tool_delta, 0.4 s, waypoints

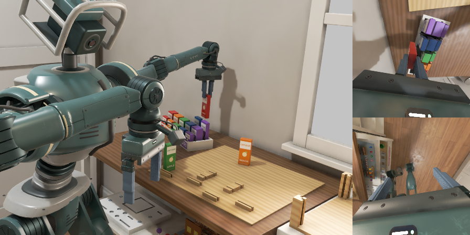R -54 405 814, 0 100 0, -39 0 -92, 110. L 158 439 1809, -1 100 0, -91 -1 -42, 18. Base. Camera 647, 1 29 96, 100 -4 0

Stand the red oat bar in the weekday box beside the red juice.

R498499499500500500500 L497501500501501500498 B413540502
